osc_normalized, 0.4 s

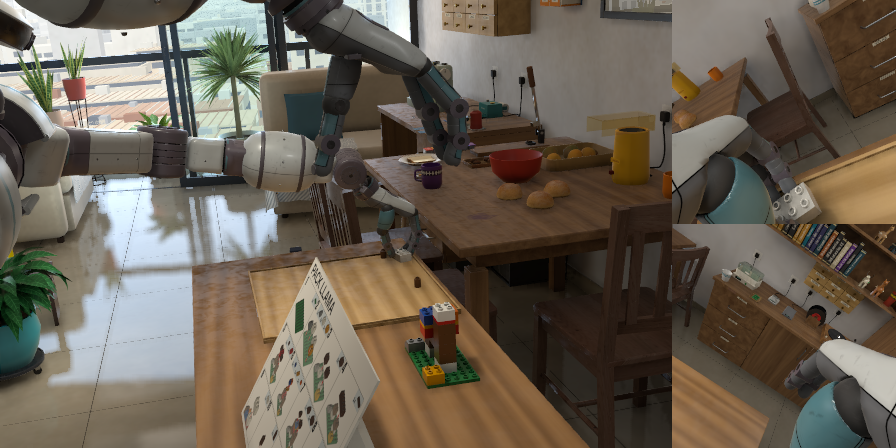R 603 -348 500, 0 0 -100, 100 0 0, 119, tips 21 -14 152, 30 130 154, 6 130 155. L 876 601 35, 0 0 -100, -99 -17 0, 26, tips 22 -34 153, 34 -81 154, 9 -79 154. Base. Camera 391 -1149 684, 17 94 -30, 98 -21 -7

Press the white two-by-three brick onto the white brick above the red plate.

[0.000, 0.000, 0.000, 0.000, 0.000, 0.000, -1.00, 0.000, 0.000, 0.000, 0.000, 0.000, 0.000, 0.000, 0.000, 0.000, -0.027, -0.184, 0.122, 0.002, -0.001, -0.013, 0.82, 0.000, 0.000, 0.000, 0.000, 0.000, 0.000, 0.000, 0.000, 0.000, 0.000, 0.000, 0.000]
